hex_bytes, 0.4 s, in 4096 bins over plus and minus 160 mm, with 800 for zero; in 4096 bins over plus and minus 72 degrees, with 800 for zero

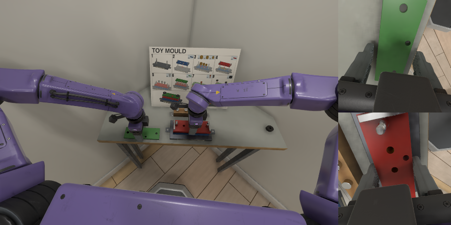R 105 548 295, 1 100 0, -5 1 -100, 58. L -132 571 280, 0 100 0, -4 0 -100, 69. Base. Camera 1422, 0 83 56, 100 0 0

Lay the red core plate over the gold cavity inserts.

8007F58048008008003ED80080080080080080042C800800800
